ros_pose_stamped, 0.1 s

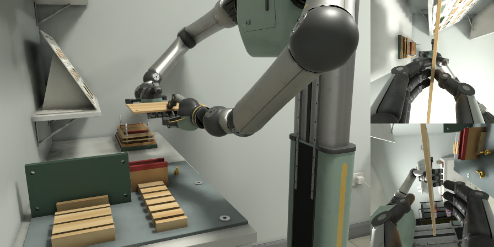R 409 -176 1075, -5 100 -5, 1 -5 -100, 54, tips 0 -43 145, 23 30 147, 0 29 147, -23 30 147. L 401 -51 1072, 28 -96 0, 0 0 100, 0, tips 0 10 144, 23 -8 146, 0 -8 146, -23 -8 146. Base. Camera 640 908 1236, -28 -94 -21, -96 29 -3
right_pose: {position: {x: 0.4089, y: -0.1762, z: 1.0754}, orientation: {x: -0.723, y: -0.022, z: 0.014, w: 0.691}}
right_gripper: {position: 0.0541}
right_thumb: {thumb_x: 0.0000, thumb_y: -0.0431, thumb_z: 0.1452}
right_index: {index_x: 0.0230, index_y: 0.0296, index_z: 0.1468}
right_middle: {middle_x: 0.0000, middle_y: 0.0287, middle_z: 0.1465}
right_ring: {ring_x: -0.0230, ring_y: 0.0300, ring_z: 0.1469}
left_pose: {position: {x: 0.4009, y: -0.0506, z: 1.0723}, orientation: {x: 0.699, y: 0.101, z: 0.099, w: 0.701}}
left_gripper: {position: 0.0000}
left_thumb: {thumb_x: 0.0000, thumb_y: 0.0100, thumb_z: 0.1439}
left_index: {index_x: 0.0230, index_y: -0.0076, index_z: 0.1461}
left_middle: {middle_x: 0.0000, middle_y: -0.0076, middle_z: 0.1463}
left_ring: {ring_x: -0.0230, ring_y: -0.0077, ring_z: 0.1464}
base: {forward: 0.0000, left: 0.0000, turn_left: 0.000}

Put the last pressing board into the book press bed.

right_pose: {position: {x: 0.4090, y: -0.1734, z: 1.0752}, orientation: {x: -0.723, y: -0.022, z: 0.014, w: 0.690}}
right_gripper: {position: 0.0348}
right_thumb: {thumb_x: 0.0000, thumb_y: -0.0331, thumb_z: 0.1452}
right_index: {index_x: 0.0230, index_y: 0.0176, index_z: 0.1468}
right_middle: {middle_x: 0.0000, middle_y: 0.0167, middle_z: 0.1465}
right_ring: {ring_x: -0.0230, ring_y: 0.0180, ring_z: 0.1469}
left_pose: {position: {x: 0.4011, y: -0.0505, z: 1.0724}, orientation: {x: 0.698, y: 0.101, z: 0.099, w: 0.702}}
left_thumb: {thumb_x: 0.0000, thumb_y: -0.0121, thumb_z: 0.1319}
left_index: {index_x: 0.0230, index_y: 0.0062, index_z: 0.1393}
left_middle: {middle_x: 0.0000, middle_y: 0.0062, middle_z: 0.1395}
left_ring: {ring_x: -0.0230, ring_y: 0.0061, ring_z: 0.1396}
base: {forward: 0.0001, left: 0.0000, turn_left: 0.000}
